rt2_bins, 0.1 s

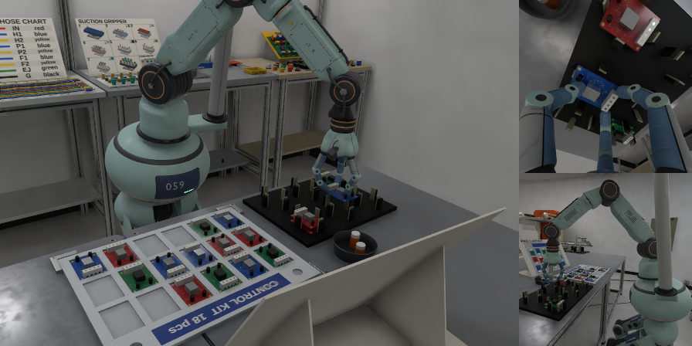R 438 256 73, 1 1 -100, -100 -5 -1, 49, tips 0 -41 146, 24 14 146, -25 14 146. Base. Camera 1119 -484 528, -74 54 -40, 57 82 5

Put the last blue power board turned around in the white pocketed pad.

0 129 125 129 129 130 124 194 128 128 128 128 128 128 128 128 128 128 128 128
